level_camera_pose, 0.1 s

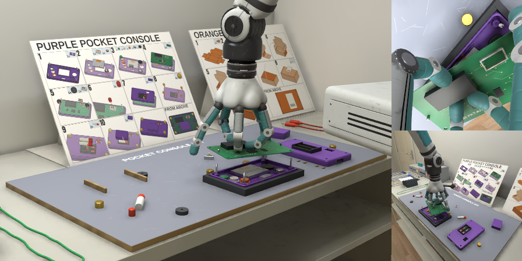R 97 350 1232, 1 100 0, 49 0 -87, 28, tips 0 -23 132, 91 -31 144, 12 18 132, -13 17 132, -90 -29 145. Base. Camera 424, 1 25 97, 100 -2 0
R524588558501600500549500413028t500500500i500500500m500500500r500500500l500500500 B500500500

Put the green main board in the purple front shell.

R526589555500600499567499426014t500504498i499501501m501494497r502496498l501500500
